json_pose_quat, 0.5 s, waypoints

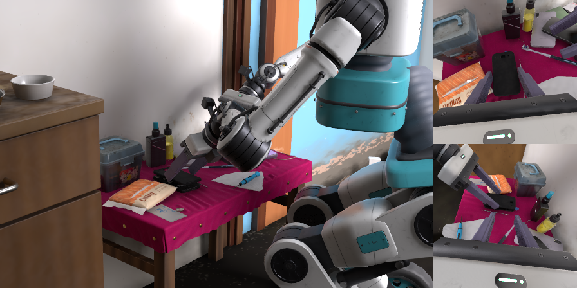R 451 -147 88, 43 69 -57, 85 -53 0, 50. L 484 -20 37, 61 -32 -73, -51 -86 -5, 68. Base. Camera -95 1618 706, 27 -91 -32, -96 -29 2
{"right": {"position": [0.451, -0.147, 0.088], "rotation": [0.223, -0.776, -0.431, -0.403], "gripper": 0.050}, "left": {"position": [0.484, -0.020, 0.037], "rotation": [0.076, 0.893, -0.257, 0.360], "gripper": 0.068}, "base": [0.000, 0.000, 0.000]}

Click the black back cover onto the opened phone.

{"right": {"position": [0.450, -0.147, 0.087]}, "left": {"position": [0.487, -0.020, 0.027], "rotation": [0.076, 0.893, -0.257, 0.361], "gripper": 0.058}}
